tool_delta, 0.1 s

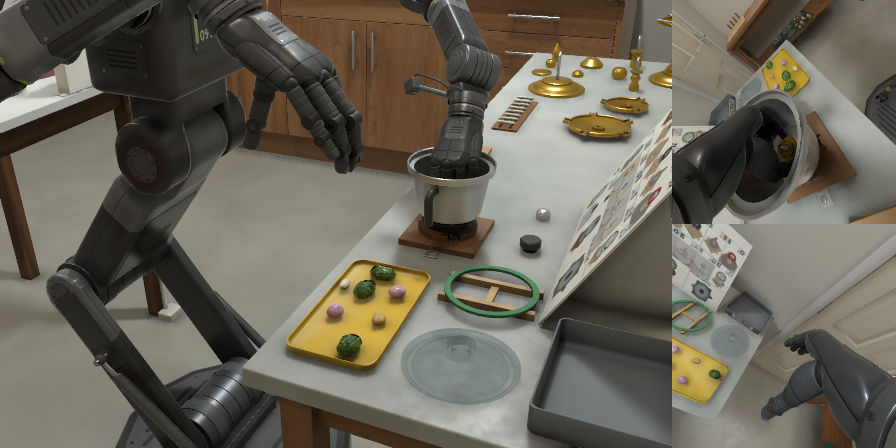R -44 264 694, 0 100 0, 90 0 -44, 96, tips 15 -12 123, 21 106 124, 4 106 125, -13 107 122, -28 104 102. L 173 518 1089, 6 100 -3, 43 0 91, 24, tips 16 -19 124, 15 -71 125, 6 -43 64, -10 -41 57, -21 -40 52. Base. Camera 584, -1 46 89, 100 3 0

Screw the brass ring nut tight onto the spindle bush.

R500500500500500500500 L500500500504501544485t498484497i502513497m500499500r499499500l500500500 B500500500
